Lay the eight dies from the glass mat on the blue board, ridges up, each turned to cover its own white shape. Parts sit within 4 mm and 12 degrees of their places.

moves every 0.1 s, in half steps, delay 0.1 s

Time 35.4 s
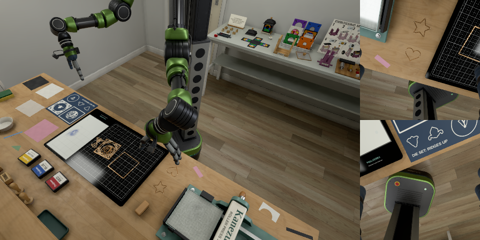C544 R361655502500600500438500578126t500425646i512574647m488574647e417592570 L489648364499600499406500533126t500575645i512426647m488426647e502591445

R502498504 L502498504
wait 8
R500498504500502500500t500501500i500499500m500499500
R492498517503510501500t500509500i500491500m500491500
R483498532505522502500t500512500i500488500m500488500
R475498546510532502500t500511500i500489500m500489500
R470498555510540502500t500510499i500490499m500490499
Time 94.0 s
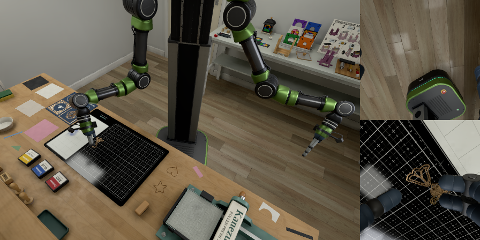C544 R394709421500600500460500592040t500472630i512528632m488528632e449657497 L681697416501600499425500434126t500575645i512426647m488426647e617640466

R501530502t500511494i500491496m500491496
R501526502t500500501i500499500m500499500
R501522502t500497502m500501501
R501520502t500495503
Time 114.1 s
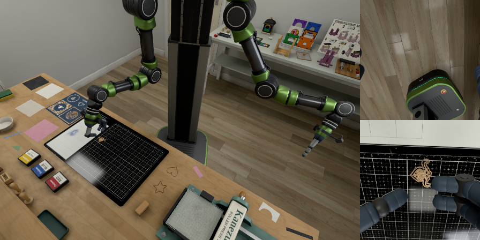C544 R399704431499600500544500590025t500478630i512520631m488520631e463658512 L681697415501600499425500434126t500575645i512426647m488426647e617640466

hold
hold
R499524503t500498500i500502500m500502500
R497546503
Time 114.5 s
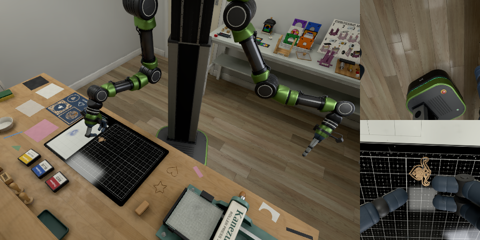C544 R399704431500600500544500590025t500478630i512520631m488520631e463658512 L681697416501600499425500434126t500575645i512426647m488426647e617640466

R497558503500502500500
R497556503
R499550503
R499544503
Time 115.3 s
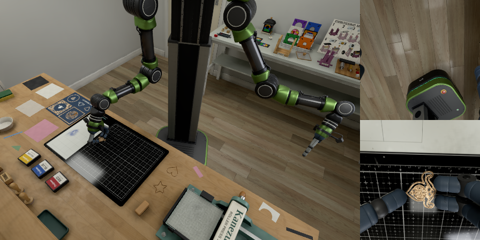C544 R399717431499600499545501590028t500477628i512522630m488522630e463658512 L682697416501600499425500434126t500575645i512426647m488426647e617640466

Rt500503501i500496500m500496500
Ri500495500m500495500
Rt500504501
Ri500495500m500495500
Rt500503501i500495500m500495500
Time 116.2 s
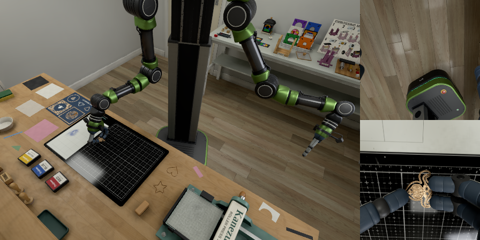C544 R399717431499600499545501590021t500480628i512517631m488517630e463658512 L681697416501600499425500434126t500575645i512426647m488426647e617640466

R501496506t500506498i500496498m500496498
R501482506
R500466504
R499456503
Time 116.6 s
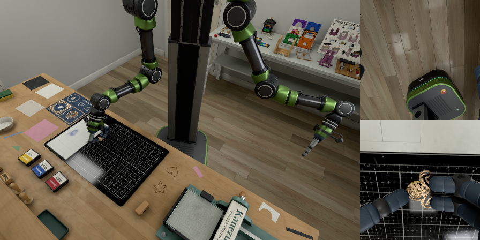C544 R399715431500600500545500590021t500480629i512518630m488518630e463658512 L681697415501600499425500434126t500575645i512426647m488426647e617640466

R499466503
hold
R498494501
R498498501
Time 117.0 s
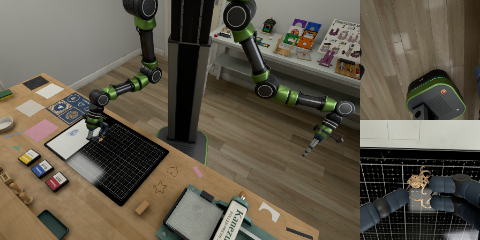C544 R399711431500600500545500590021t500480629i512518630m488518630e463658512 L681697416501600499425500434126t500575645i512426647m488426647e617640466

hold
hold
R484486514492500506500
R465472529484500514500
R441464553478500523500
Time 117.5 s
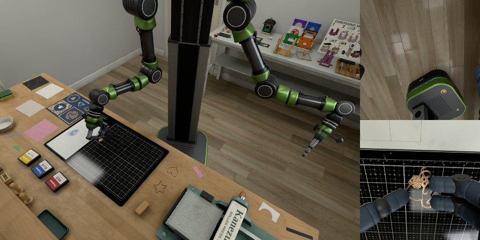C544 R397709433497600496544505589021t500480629i512518630m488518630e465658514 L681697415501600499425500434126t500575645i512426647m488426647e617640466

R422462570476500529500
R411470584481502531500
R404476594486502528500
R405484600496502521500
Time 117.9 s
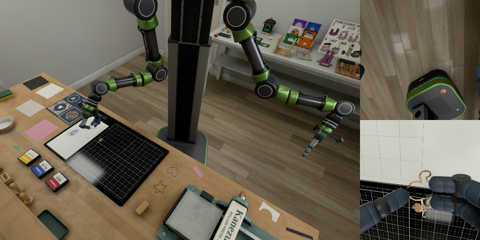C544 R384703444482597485543522588021t500480629i512518630m488518630e472657516 L681697416501600499425500434126t500575645i512426647m488426647e617640466

R406488604503502516500
R410494606508502512500
R416500610510502508500
R420504615511502506500
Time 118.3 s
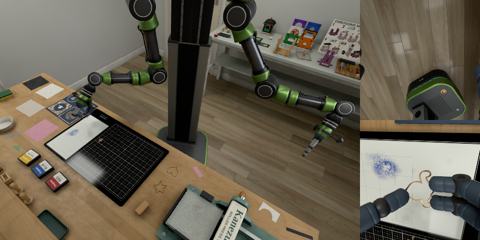C544 R366701464473595486541524588021t500480629i512518630m488518630e472657510 L681697415501600499425500434126t500575645i512426647m488426647e617640466

R426508619511504504500
R430514622512504497500
R433520620513502490500
R437530618513502476500
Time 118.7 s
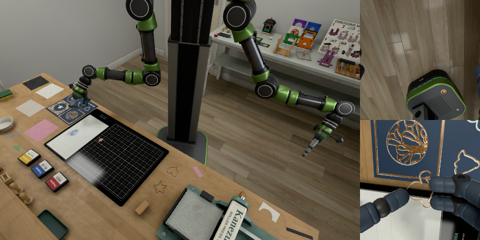C544 R354704484473596493543518588021t500480629i512518630m488518630e462658506 L681697415501600499425500434126t500575645i512426647m488426647e617640466

R442538614514502467500
R450548599511500460500
R461552579506500460500
R476548550503500472500t500506497i500496499m500496499
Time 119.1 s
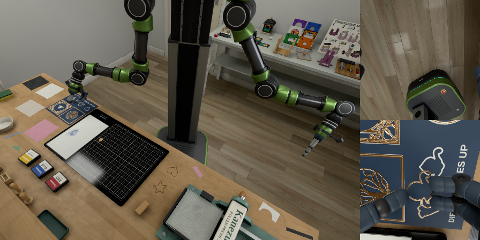C544 R346711502494600499545504589021t500480629i512518630m488518630e443657508 L681697416501600499425500434126t500575645i512426647m488426647e617640466

R489538525502500486500
R497530508
R499522503
R500514500
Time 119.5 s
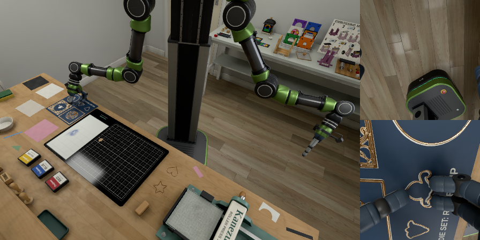C544 R344717505500600500545500589021t500480629i512518631m488518631e437656509 L681697416501600499425500434126t500575645i512426647m488426647e617640466

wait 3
Rt500503499i500497499m500497499
Rt500500501i500499500m500499500
Rt500498500i500502500m500502500
Rt500497500i500503500m500503500
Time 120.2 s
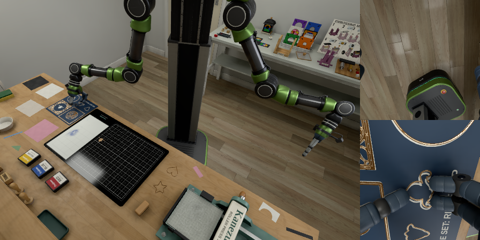C544 R345718505500600500545500589021t500480629i512518631m488518631e437656509 L681697416501600499425500434126t500575645i512426647m488426647e617640466

hold
hold
Rt500498500
Ri500501500m500501500
R499496503t500498500
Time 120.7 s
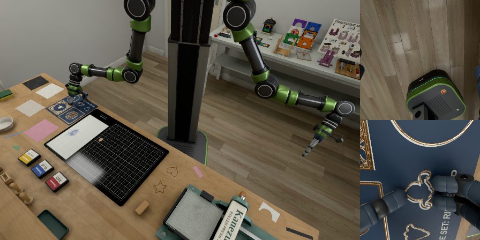C544 R345718505500600500545500589026t500478628i512520631m488520631e437656509 L681697416501600499425500434126t500575645i512426647m488426647e617640466

R499484503t500499500
R503472497501500502500t500500501i500502500m500502500
R507464486500500504500t500501501
R514460472498500514500i500501500m500501500
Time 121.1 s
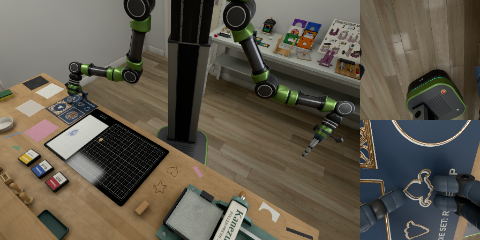C544 R345716505500600500545500589028t500476628i512521631m488521631e438656509 L681697416501600499425500434126t500575645i512426647m488426647e617640466

R518456461497500528500
R529454443494500536500
R539452421493500538500
R549454404489500534500
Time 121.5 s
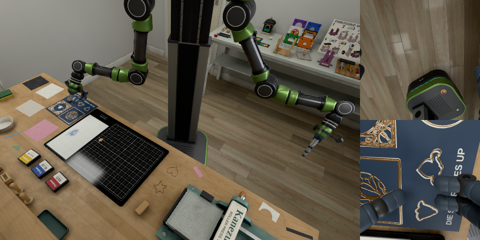C544 R347709498487599499545507589028t500477629i512522631m488522631e448658507 L681697416501600499425500434126t500575645i512426647m488426647e617640466

R555462394487500524500
R558470390488498512500
R561478391488498503500
R565482392488498497500
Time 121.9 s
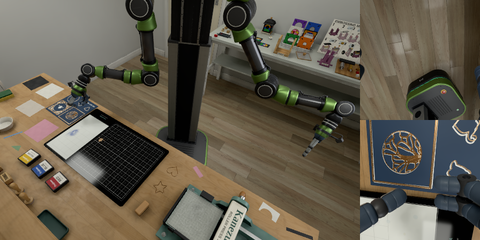C544 R357701478471595492542520588028t500477629i512522631m488522631e467658508 L681697415501600499425500434126t500575645i512426647m488426647e617640466

R569488394489498494500
R574492396489498494500
R578496399490498493500
R583500401491498491500
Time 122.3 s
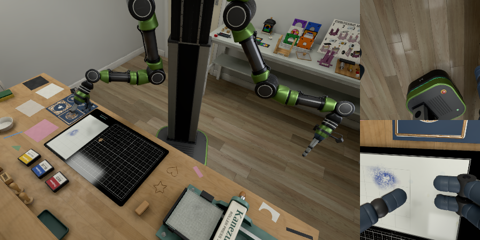C544 R370699459473595486542524587028t500477629i512522631m488522631e473657512 L681697415501600499425500434126t500575645i512426647m488426647e617640466

R584504405497498484500
R586508409503498477500
R588514412513498470500
R585520420519498469500
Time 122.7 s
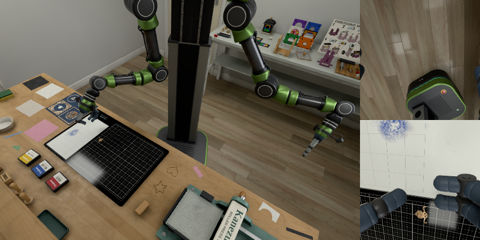C544 R383699444481597485543522587028t500477629i512522631m488522631e472657516 L682697416501600499425500434126t500575645i512426647m488426647e617640466

R575526433524500471500
R556524455521500478500
R531514477
R512506492504500494500
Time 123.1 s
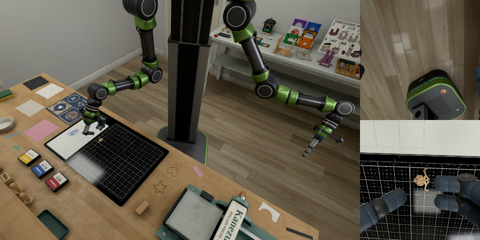C544 R397703432497600498545503589028t500477629i512522631m488522631e464658513 L681697415501600499425500434126t500575645i512426647m488426647e617640466

R500500500501500497500
R498500501
hold
R499504503
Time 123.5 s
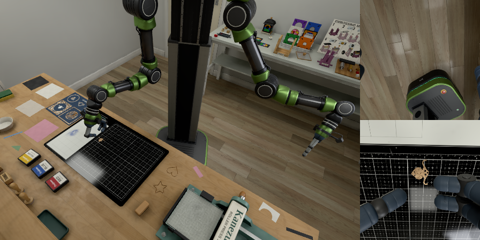C544 R399704431500600500545500589028t500477629i512522631m488522631e462658511 L681697416501600499425500434126t500575645i512426647m488426647e617640466

R499524503t500503499i500497499m500497499
R499544503t500502501i500497500m500497500
R499556503t500504499i500497499m500497499
R499556503t500500501i500499500m500499500
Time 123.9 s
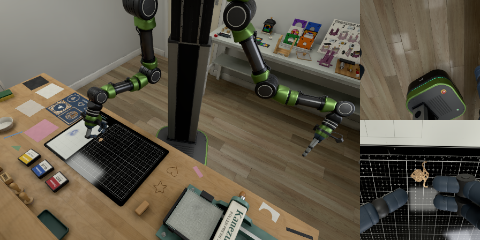C544 R399709431500600500545500589024t500479629i512520631m488520631e463658512 L681697416501600499425500434126t500575645i512426647m488426647e617640466

R499552503
R498544501
R498528501
hold
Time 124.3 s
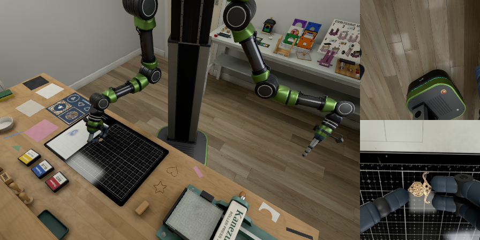C544 R399717431500600500545500589023t500479630i512520630m488520630e463658512 L681697415501600499425500434126t500575645i512426647m488426647e617640466

hold
R500508504
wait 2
Rt500503501i500495500m500495500
hold
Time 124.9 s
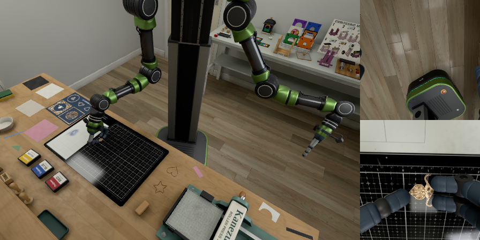C544 R399717430500600499545501589022t500481628i512520630m488520630e463658512 L681697416501600499425500434126t500575645i512426647m488426647e617640466

hold
Rt500503501i500495500m500495500
Rt500498501i500500501m500500501
Rt500501500i500499499m500499499
Rt500503498i500497498m500497498
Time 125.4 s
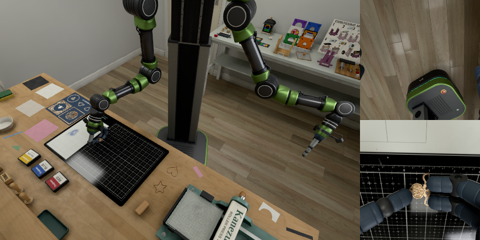C544 R399717430500600499545501589015t500483628i512515630m488515630e463658512 L681697416501600499425500434126t500575645i512426647m488426647e617640466

Rt500505498i500496498m500496498
R500502504
R500490504
R500474504
R499458503
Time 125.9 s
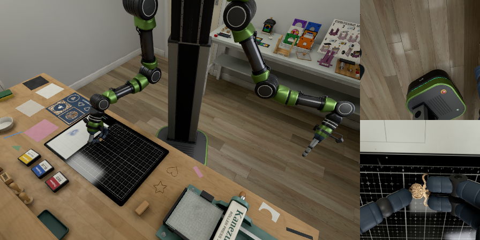C544 R399717431500600500545500589015t500483628i512515630m488515630e463658512 L681697415501600499425500434126t500575645i512426647m488426647e617640466

R499458503
hold
hold
R498496501
